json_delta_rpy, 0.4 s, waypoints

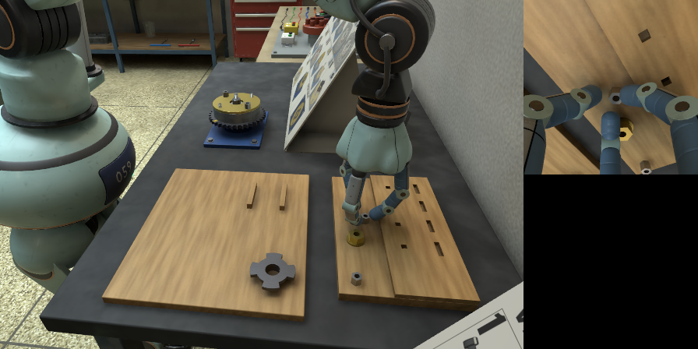R 535 -185 896, -1 0 -100, 47 -88 -1, 19, tips 0 -18 147, 15 9 147, -15 9 146. Base. Camera 443 -610 1246, -11 82 -57, 99 11 -3

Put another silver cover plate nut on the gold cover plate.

{"arm": {"position": {"x": 1.4, "y": -0.2, "z": -5.9}, "grip": 0.06, "thumb": {"thumb_x": 0.0, "thumb_y": 6.0, "thumb_z": 0.0}, "index": {"index_x": -5.0, "index_y": -3.0, "index_z": 0.0}, "middle": {"middle_x": 4.0, "middle_y": -2.0, "middle_z": 0.0}}, "base": {"forward": 0.1, "left": 0.0, "turn_left": 0.0}}
